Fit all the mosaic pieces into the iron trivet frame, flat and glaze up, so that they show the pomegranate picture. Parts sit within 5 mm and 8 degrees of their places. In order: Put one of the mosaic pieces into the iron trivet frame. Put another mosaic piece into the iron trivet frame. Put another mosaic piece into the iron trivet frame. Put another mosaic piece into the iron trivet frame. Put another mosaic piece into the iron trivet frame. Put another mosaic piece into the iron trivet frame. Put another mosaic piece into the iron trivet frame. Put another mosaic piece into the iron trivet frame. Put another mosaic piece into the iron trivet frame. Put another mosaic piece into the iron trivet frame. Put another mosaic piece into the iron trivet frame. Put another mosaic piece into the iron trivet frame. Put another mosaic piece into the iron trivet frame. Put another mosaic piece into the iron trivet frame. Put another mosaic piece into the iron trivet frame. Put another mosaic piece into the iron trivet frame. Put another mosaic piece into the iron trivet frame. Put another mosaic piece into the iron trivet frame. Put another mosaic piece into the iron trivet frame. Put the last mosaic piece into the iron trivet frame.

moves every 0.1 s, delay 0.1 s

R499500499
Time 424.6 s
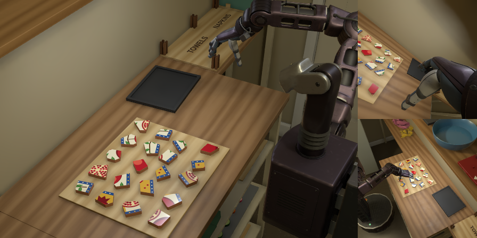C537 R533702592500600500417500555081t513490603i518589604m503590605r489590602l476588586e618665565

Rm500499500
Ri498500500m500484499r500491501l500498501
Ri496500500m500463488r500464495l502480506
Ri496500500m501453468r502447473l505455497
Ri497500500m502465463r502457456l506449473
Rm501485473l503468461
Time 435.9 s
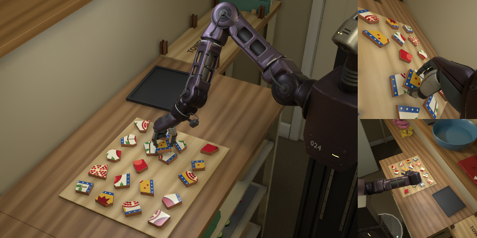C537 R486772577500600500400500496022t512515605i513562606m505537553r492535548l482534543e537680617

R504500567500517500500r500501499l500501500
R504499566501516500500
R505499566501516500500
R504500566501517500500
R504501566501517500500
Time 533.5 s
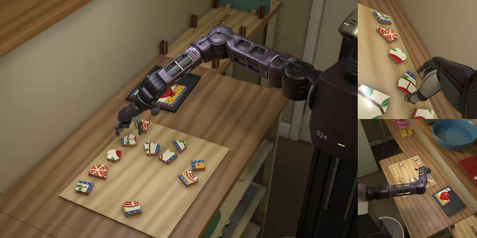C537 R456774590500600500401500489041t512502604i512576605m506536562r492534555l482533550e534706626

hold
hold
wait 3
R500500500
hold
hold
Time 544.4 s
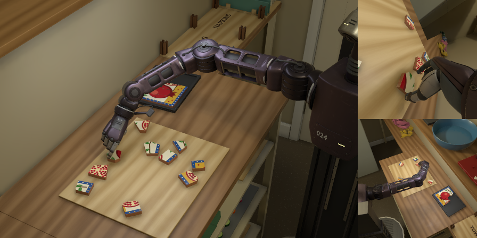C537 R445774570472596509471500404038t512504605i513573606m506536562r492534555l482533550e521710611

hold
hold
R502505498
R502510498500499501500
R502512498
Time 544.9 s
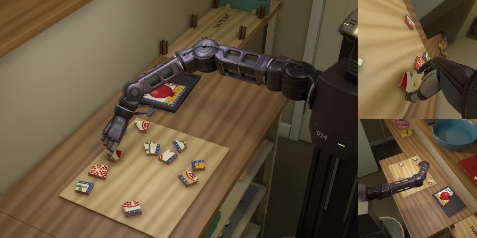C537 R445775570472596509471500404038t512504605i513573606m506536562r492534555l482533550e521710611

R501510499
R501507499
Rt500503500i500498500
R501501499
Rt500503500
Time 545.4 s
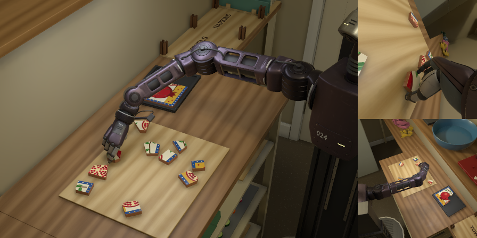C537 R445779570471595508472500404035t512506605i513572606m506536562r492534555l482533550e520712609

R501499499t500503500i500498500
Rt500503500i500498500
Rt500503500i500498500
Rt500503500i500497500
Rt500503500
Rt500504500i500496500
Rt500502500i500498500
Rt500506499i500494499m500500499r500500499l500500499
Rt500511498i501489498m500500497r500500497l501500498
hold
R501495499t501513498i502487498m500500497l501500498
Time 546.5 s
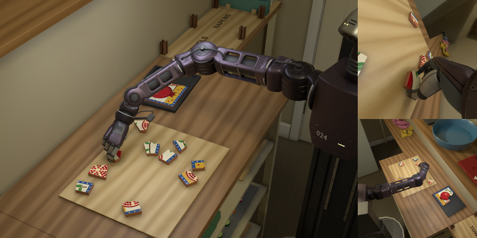C537 R445779570471595508472500404028t513512604i512568605m506536561r492534554l482533549e520712609

R502491499m500500497r500500498l500500498
R502484499i501488499r500500498
R502482502500501500500m500500497r500500498l500500498
R504484509500504500500
R507490520500509500500i501487498m500500498r500500498l500501498
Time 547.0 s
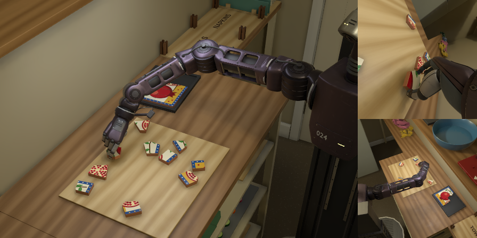C537 R445774570471595508472500404027t513512604i513567605m506536556r492534551l482533546e521710611

R512494535500516500500
R515496547500521500500m500501498r500501498l500501498
R519498557500525500500
R520499561500528500500
R520499564500529500500
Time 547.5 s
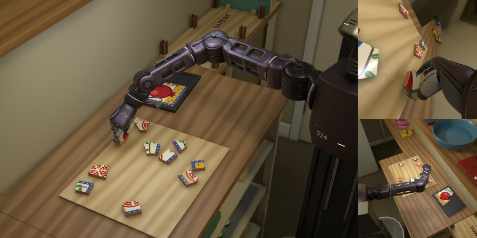C537 R450772588474595516447500415028t513512604i513567605m506537553r492534548l482534544e531708623

R520499563500529500500r500501499l500501499
R520499564500529499500
R520500563500529499500
R519500564500530500500
R519500563500529500500e526511515
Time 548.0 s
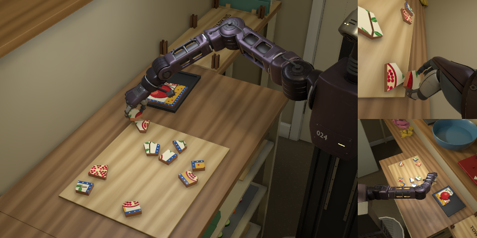C537 R460772620485596525414500449028t513512604i513567605m506537553r492535547l482535542e545702634

R519499563500529500500e524517514
R519500563500529500500e519513510
R519500564500529500500e510502505
R519501563500529500500e505503503
R518502560500527500500
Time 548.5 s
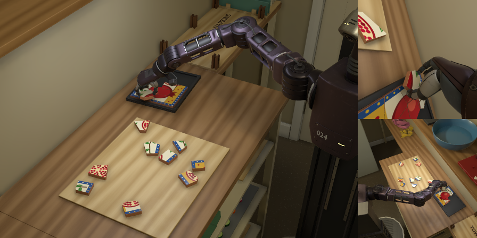C537 R469772651498596529400500495028t513512604i513567605m506537553r492536547l482535542e555704639

R516503554501525500500
R513503543501520500500
R509502531501515500500
R505501516
hold
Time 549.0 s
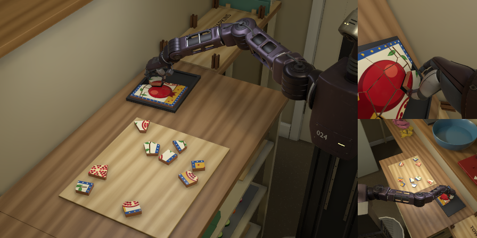C537 R477774677509596527406500534028t513512604i513567605m506537553r492536547l482535542e555706639

hold
hold
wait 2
R499499497
R499499496500501500500
hold
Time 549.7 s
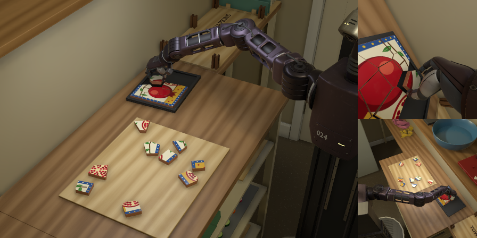C537 R477774677510596527406500534028t513512604i513567605m506537553r492536547l482535542e554706639

hold
hold
R502500499
R502501499501500499500
R502503499
R501504498
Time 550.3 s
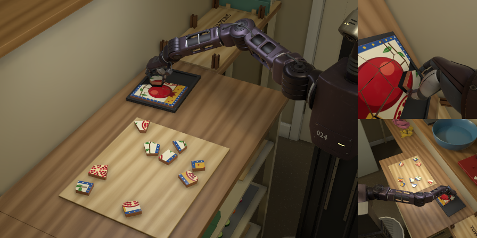C537 R477774677510596527406500535028t513512604i513567605m506537553r492536547l482535542e554706639

R501504498
R501503497
R501502496
R501501494
R501500494
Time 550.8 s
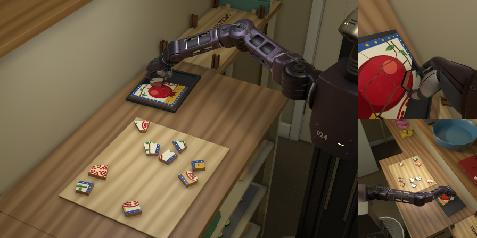C537 R477776677511595528406500535028t513512604i513567605m506537553r492536547l482535542e554707639

hold
R501499497
hold
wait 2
Rt501507500i500494500
Rt499500500i500499500
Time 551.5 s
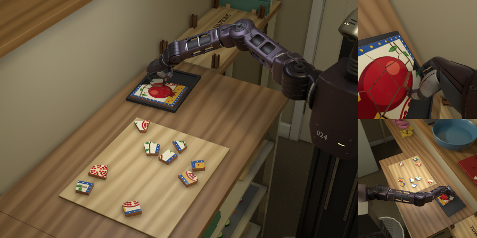C537 R477776676511595528406500535028t513512604i513567605m506537553r492536547l482535542e554706639

Rt500498500i500502500
Rt500496500i500504500
hold
Rt500497500i500502500m500499502r500500501l500500501
Rm500500505r500499504l500498504
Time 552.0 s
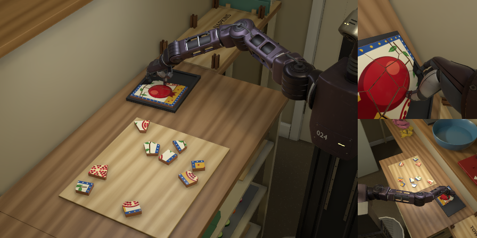C537 R477776675511595528406500535034t513508604i513572605m506537553r492535547l482535543e554706639

Rm500499506r500499503l500499503
R500498498m500500505r500499505l501498505
R500495498m500500504
R501491498m500500503r500499504l501499503
R501487499r500500502
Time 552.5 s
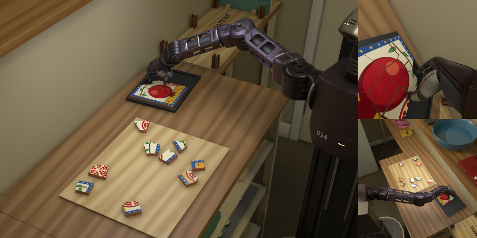C537 R477775675511595528406500535035t513507604i513572605m506537561r492534553l482533548e554706639

R502487493500499500500t500503500i500498500l500500501
R504488484500497500500t500507500i500493500m500500499
R507491470500494501500t500502500i500498500m500500501
R511493457500490500500t500507500i500494500m499500500e522492507
R514496445500487500500t500499500i500501500m500500501r500500501e522494507
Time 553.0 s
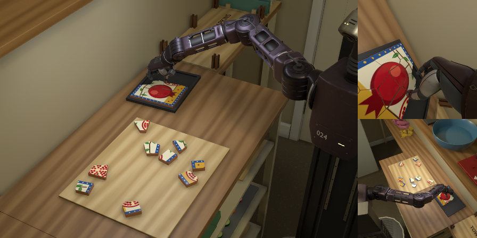C537 R479770669509595528405500530028t513511604i513567605m506536562r492534555l482533550e558703641

R515498439500486500500t500499500e521497506
R515499434500485500500
R515500433500485500500
R516501433499485499500
R516501434499485499500
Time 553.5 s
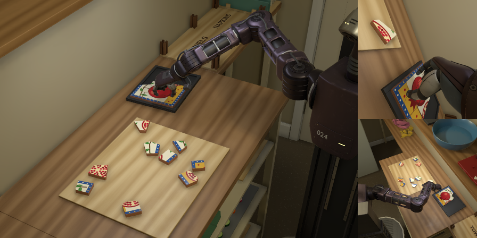C537 R487770636501595530400499505029t512511604i513568605m506536562r492534556l482533550e568701644

R516500433499485499500e498505500
R516500433500484500500
R516501433500484500500
R516503434500485499500
R515505436500485499500
